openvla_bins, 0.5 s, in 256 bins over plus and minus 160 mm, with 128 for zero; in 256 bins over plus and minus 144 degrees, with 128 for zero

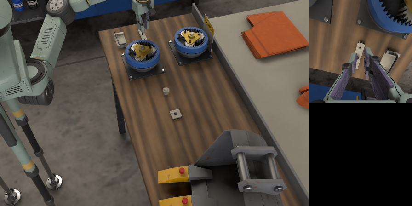R -49 -353 1668, 0 63 78, -84 42 -34, 16. Base. Camera 1181, 0 -62 -79

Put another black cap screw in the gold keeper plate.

124 131 158 128 135 137 34 128 128 128
